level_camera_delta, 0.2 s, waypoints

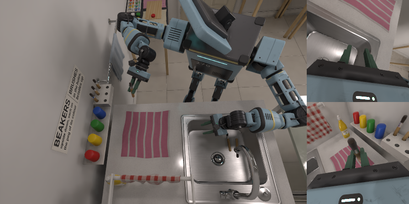R -203 776 465, -46 49 -73, -86 -4 51, 15. L 186 982 304, -65 76 3, -15 -17 97, 38. Base. Camera 1975, -10 89 45, 99 11 0

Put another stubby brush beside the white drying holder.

R473500504500517498498 L514519494502486490500 B500500500
